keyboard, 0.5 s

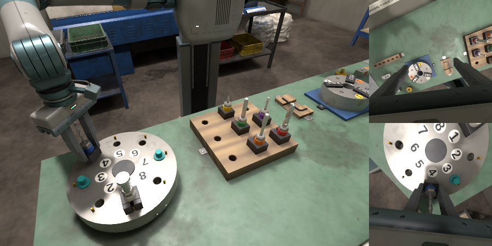R -269 417 362, 0 100 0, -36 0 -93, 40. L 548 166 512, 0 100 0, -98 0 -19, 128. Camera 481, -2 67 74, 100 3 0

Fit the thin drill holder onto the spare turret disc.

R> f8 x10
